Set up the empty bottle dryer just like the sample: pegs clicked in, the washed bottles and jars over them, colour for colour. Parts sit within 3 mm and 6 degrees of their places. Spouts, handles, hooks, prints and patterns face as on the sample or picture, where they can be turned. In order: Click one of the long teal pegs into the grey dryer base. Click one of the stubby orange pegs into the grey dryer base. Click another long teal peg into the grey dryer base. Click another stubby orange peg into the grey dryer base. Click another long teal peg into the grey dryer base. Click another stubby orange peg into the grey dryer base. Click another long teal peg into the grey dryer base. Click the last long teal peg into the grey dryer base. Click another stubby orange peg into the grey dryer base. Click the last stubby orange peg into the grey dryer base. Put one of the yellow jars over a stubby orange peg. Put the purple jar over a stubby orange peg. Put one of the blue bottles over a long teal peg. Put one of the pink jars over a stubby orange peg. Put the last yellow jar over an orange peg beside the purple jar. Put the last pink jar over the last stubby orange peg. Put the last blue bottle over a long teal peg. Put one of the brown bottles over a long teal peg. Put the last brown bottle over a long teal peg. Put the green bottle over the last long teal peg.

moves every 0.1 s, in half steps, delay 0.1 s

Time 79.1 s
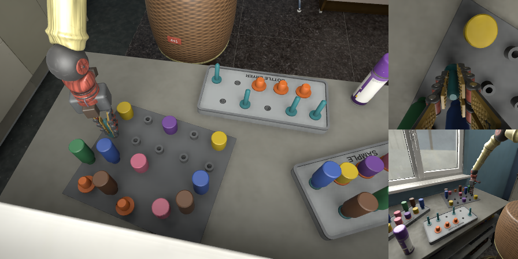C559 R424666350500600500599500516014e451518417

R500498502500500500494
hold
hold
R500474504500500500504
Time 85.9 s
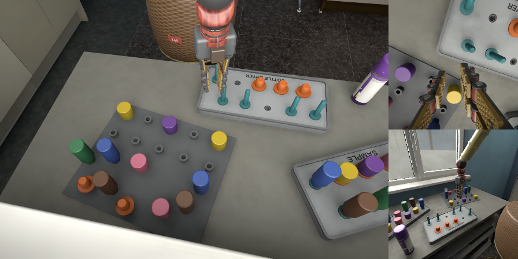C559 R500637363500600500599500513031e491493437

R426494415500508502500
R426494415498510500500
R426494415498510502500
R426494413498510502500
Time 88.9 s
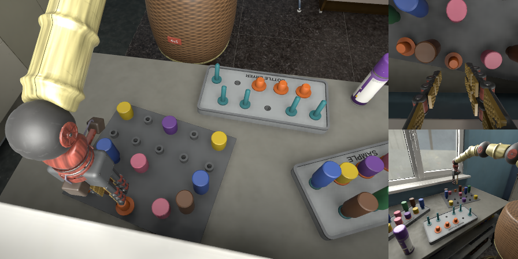C559 R442642293500600500599500487044e463544394

R498526502
R498554500
R500580502
R500580500
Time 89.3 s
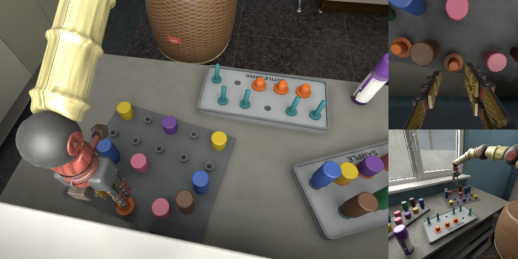C559 R442651292500600500599500486044e462550392

R500574504
R499558506498500500477
R499540506
R499524506
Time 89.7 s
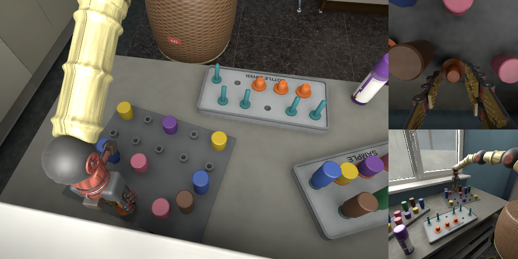C559 R442665292500600500599500486044e462558390

R499510506
hold
R500496504
hold
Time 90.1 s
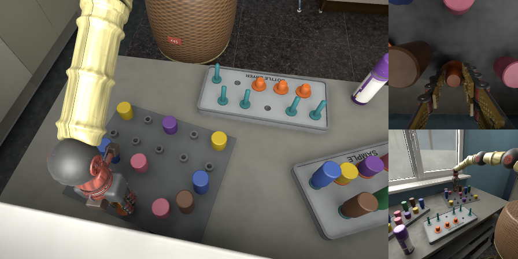C559 R442667292500600500599500486028e462559390

hold
hold
R500496504500500500493
hold
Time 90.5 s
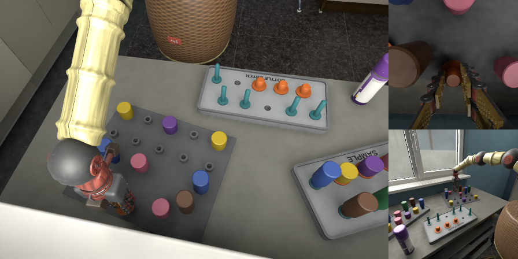C559 R442667292500600500599500486027e462559390

hold
R499472506
R505446509
R529428526500502500500
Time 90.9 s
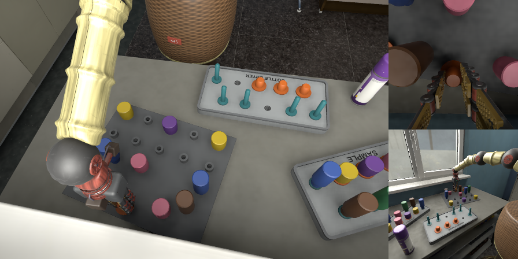C559 R442662292500600500599500486027e462555391

R557434549500506500500
R579452564500508500500
R588470569502510500500
R592488572502510498500
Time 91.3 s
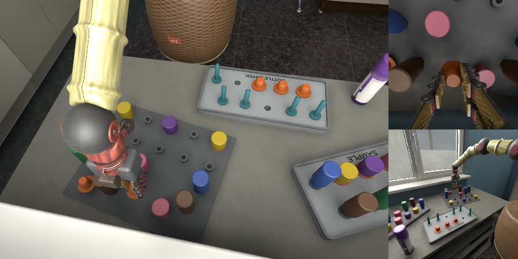C559 R456652303499600499598501481027e470535398

R590492569502510498500
R590492571502510498500
R590492571502510498500
R592492574500510498500
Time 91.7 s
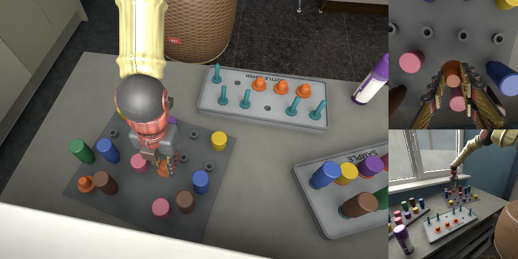C559 R475652317499600500597501474027e480522406

R592492572500510498500
R592490572500510498500
R590492571502510498500
R590492571502510498500
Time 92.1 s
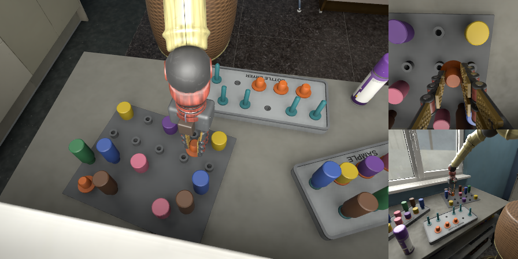C559 R494651331500600499595500467027e489513414

R590492569502508500500
R590492571502508500500
R590492571500510498500
R590492571500510498500
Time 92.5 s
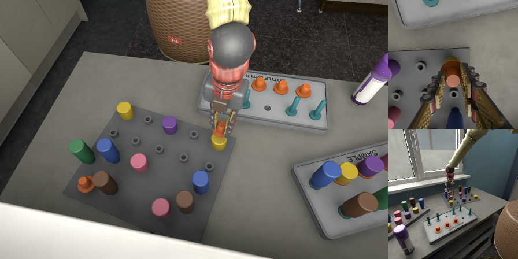C559 R513650345499600500592501461027e499507421

R590490571500510498500
R592492570502510498500
R592496572502510498500
R590502569500510498500
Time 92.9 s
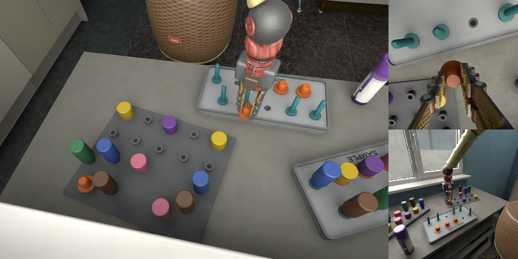C559 R533649359499600500589501455027e508503429

R587510567500510498500
R570528557500508498500
R551544542
R525548523
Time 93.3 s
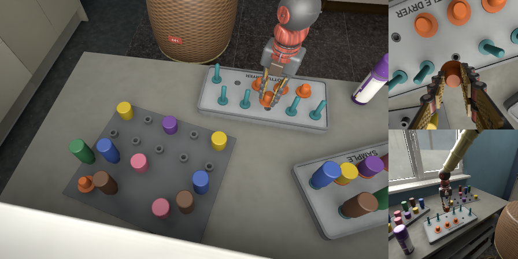C559 R548655370499600500587501450027e517505432

R507536507500502498500
R498518502
R498504502
hold
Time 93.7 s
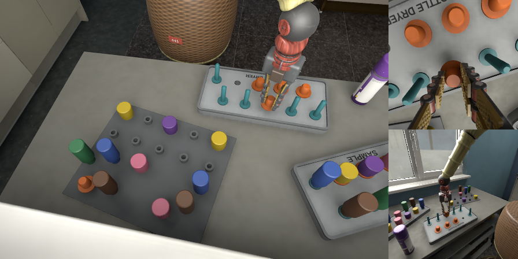C559 R549660370500600500586500449027e519508430

hold
R500500504
R498504504
R498506504
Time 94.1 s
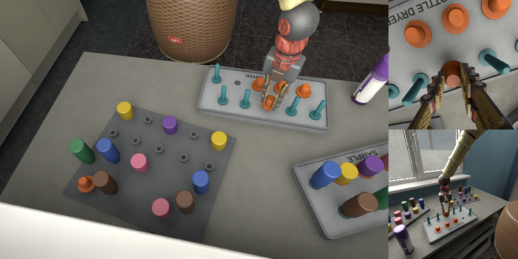C559 R549661371500600500586500449027e519508429

R498504502
R500504502
R500502504
R500504504
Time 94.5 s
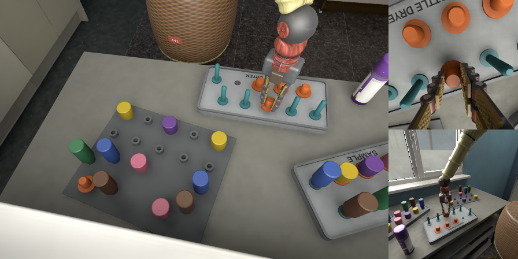C559 R549663371500600500586500449027e519509429

R498506504
R498514504
R498522504
R497526506
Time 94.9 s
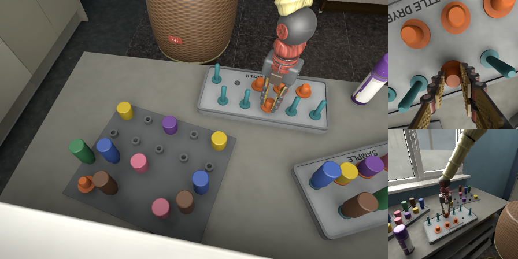C559 R549665371500600500586500449027e520511428

R497524508502500500500
R497528510
R495534509
R495536511
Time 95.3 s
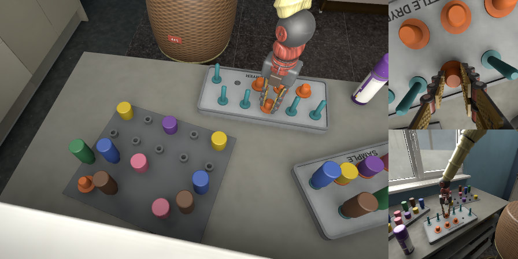C559 R549665371500600500586500449027e520512427

R495538511504500502500
R500498502500500500500
hold
hold
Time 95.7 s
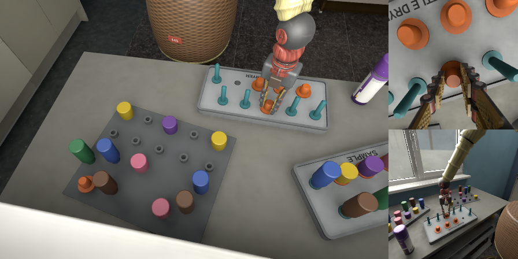C559 R549666371500600500586500449027e520512427

hold
hold
R500496502498500498513
R500498502
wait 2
R500494502
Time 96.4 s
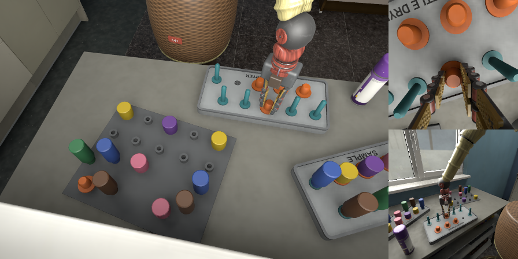C559 R549666371500600500586500449031e520512427

R498472504
R496444503
R492414499
R482402498
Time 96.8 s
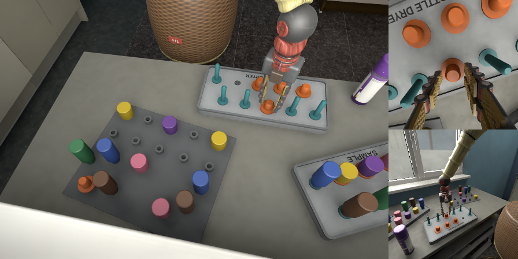C559 R548657371501600500586499449040e517506431

R456414483500496500500
R425438469500494500503
R403466456500494500500
R397480453500494500500
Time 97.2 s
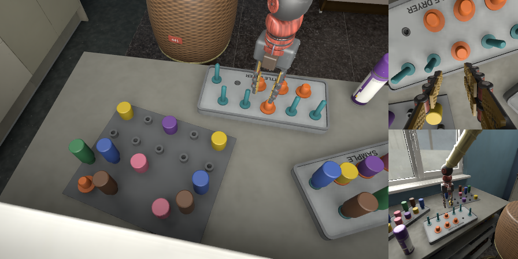C559 R535644365502600499588498452040e508499434

R397488453500492502500
R397488455500492502500
R397488455500494502500
R397490455498494502500
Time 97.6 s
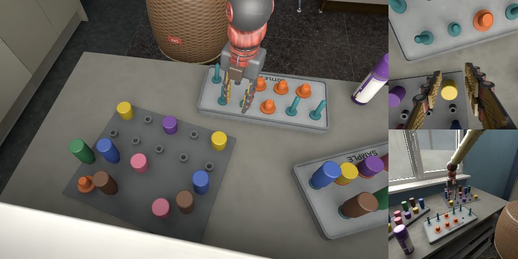C559 R514642355502600500590498456043e498499430

R397492455498492502500
R395492455500492502500
R395490455500494502500
R397490455500494502500
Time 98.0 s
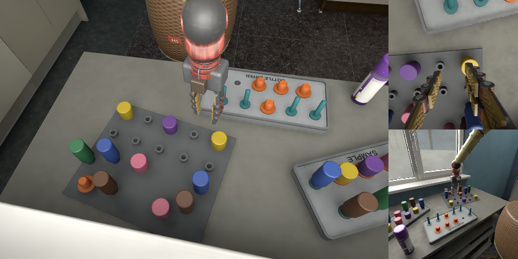C559 R493641346502600500592498461043e488501425

R399490454498492502500
R397490455498492502500
R397490455498494502500
R397490455500494502500
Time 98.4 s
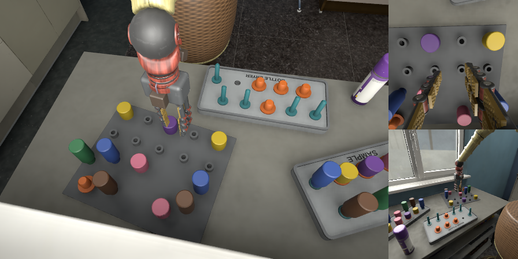C559 R472640336502600499594498466043e478505420

R397490455500492502500
R397488453498492502500
R396490457498494502500
R396490457498494502500
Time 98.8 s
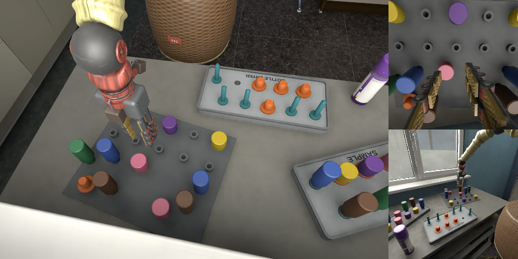C559 R451638326502600500596498471043e467512415

R397490455500494502500
R399490454500492502500
R399496456498492502500
R398502458498494502500
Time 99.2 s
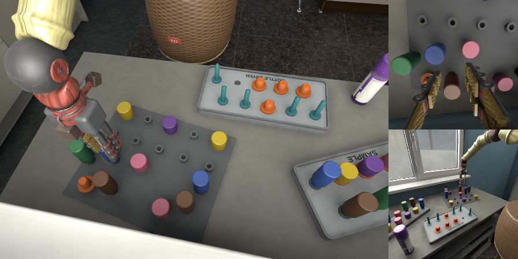C559 R430637316501600500597499476043e457521409

R408508461498494502500
R421514466498494502500
R446520477
R467520488
